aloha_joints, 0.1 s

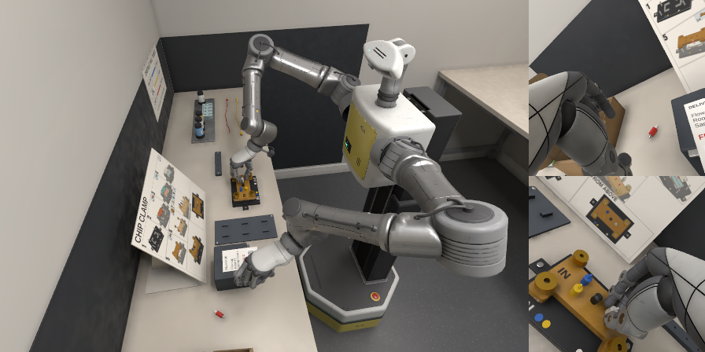R joints 105 50 -109 118 -126 56 -83, 553 -93 56, 1 -3 -100, 99 17 0, 4, tips 17 39 135, 26 60 135, 6 59 136, -11 46 62. L joints 113 95 -122 128 -144 58 -82, 565 419 143, 32 11 -94, -89 -32 -34, 34, tips 14 -16 125, 16 -86 127, 7 -47 80, -11 -43 71. Torso joints 728. Base. Camera 571 818 891, -9 -73 -67, -99 14 -2
[1.971, 1.660, -2.130, 2.235, -2.518, 1.006, -1.429, 0.33, 0.014, -0.016, 0.125, 0.016, -0.086, 0.127, 0.007, -0.047, 0.080, -0.011, -0.043, 0.071, 1.839, 0.867, -1.898, 2.062, -2.192, 0.974, -1.455, 0.04, 0.017, 0.039, 0.135, 0.026, 0.060, 0.135, 0.006, 0.059, 0.136, -0.011, 0.046, 0.062, 0.728, 0.000, 0.000, 0.000]

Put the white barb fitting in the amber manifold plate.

[1.972, 1.660, -2.130, 2.235, -2.518, 1.006, -1.429, 0.33, 0.013, -0.015, 0.125, 0.016, -0.085, 0.126, 0.007, -0.047, 0.080, -0.011, -0.043, 0.070, 1.839, 0.867, -1.898, 2.062, -2.192, 0.974, -1.455, 0.05, 0.017, 0.039, 0.134, 0.026, 0.060, 0.135, 0.006, 0.060, 0.136, -0.011, 0.046, 0.062, 0.728, 0.000, 0.000, 0.000]
